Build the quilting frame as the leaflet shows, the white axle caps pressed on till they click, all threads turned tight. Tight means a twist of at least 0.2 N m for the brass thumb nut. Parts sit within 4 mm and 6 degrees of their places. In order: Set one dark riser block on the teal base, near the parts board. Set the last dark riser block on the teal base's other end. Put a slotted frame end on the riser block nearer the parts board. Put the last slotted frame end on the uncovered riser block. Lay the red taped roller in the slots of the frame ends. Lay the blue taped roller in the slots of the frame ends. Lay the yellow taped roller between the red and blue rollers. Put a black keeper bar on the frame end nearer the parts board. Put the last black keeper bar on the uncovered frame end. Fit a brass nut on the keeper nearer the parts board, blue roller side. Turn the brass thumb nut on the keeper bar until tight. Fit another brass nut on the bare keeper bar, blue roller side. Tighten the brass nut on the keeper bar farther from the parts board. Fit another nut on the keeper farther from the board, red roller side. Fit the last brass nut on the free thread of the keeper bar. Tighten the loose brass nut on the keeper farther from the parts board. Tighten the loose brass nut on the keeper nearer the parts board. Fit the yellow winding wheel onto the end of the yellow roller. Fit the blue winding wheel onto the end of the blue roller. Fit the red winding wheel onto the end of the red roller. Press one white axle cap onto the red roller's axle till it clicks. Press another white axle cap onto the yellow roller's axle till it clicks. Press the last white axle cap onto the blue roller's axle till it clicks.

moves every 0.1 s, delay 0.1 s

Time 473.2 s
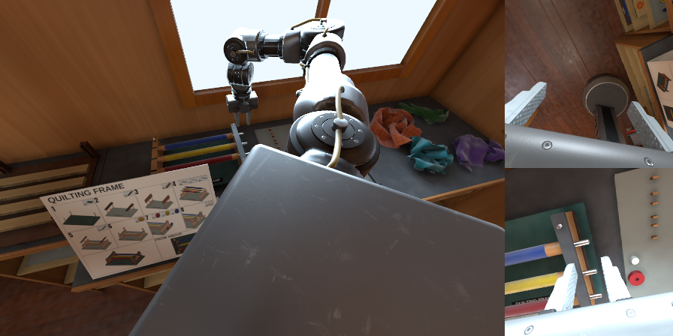C553 R495634412500600500597500526034e546551384 L353573209500600500544500590110e391495160 E436553

R557507520
R557509517500501499500
R557509513
R558510511
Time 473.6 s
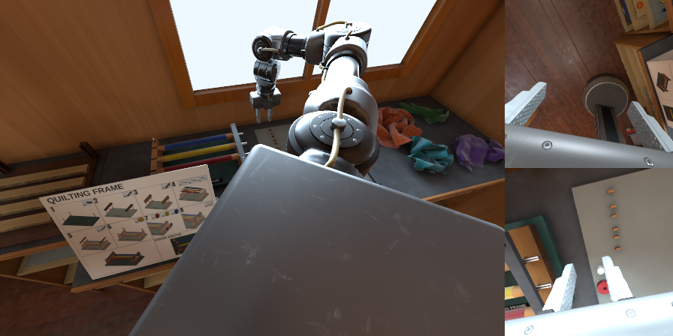C553 R514637418500600500597500525037e556552380 L353573209500600500544500590110e390495159 E436553

R558511509
R558512507e530503485 Le500500500
R559512504
R558513501
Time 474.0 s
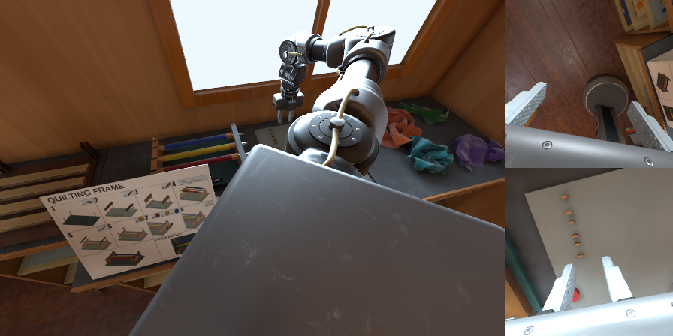C553 R540642422500600500597500525037e571552374 L353573209500600500544500590110e390495160 E436553

R558513498
R558513496
R558513493e522500483
R558513490e523503484
